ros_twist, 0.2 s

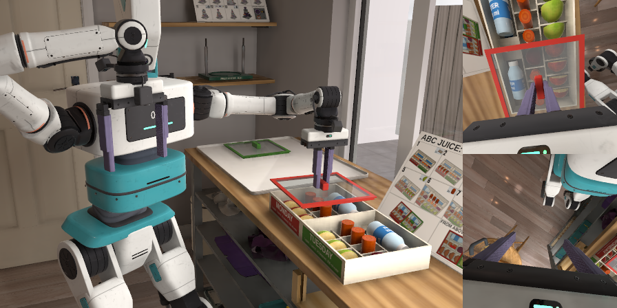R 316 -197 1098, 0 0 -100, 0 100 0, 128. L 448 362 917, -1 -1 -100, -50 -86 1, 19. Base. Camera 1096 -762 1394, -64 71 -29, 74 67 0

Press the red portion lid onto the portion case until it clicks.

right_twist: {linear: {x: 0.000, y: 0.000, z: 0.000}, angular: {x: 0.00, y: 0.00, z: 0.00}}
right_gripper: {position: 0.128}
left_twist: {linear: {x: -0.003, y: -0.008, z: -0.071}, angular: {x: -0.03, y: 0.08, z: 0.00}}
left_gripper: {position: 0.000}
cmd_vel: {linear: {x: 0.000, y: 0.000}, angular: {z: 0.00}}
